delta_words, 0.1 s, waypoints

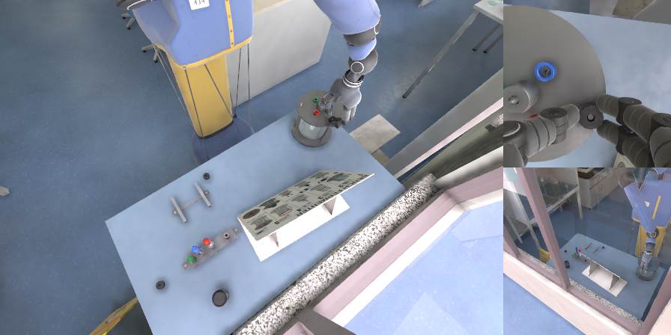R 320 729 562, 0 100 1, 62 1 -79, 17, tips 0 -19 177, 15 19 179, -15 22 178. Base. Camera 922, 0 90 43, 100 0 0

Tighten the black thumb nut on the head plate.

R right 0 cw 22 close 17t500516492i500487494m500484495 B500500500
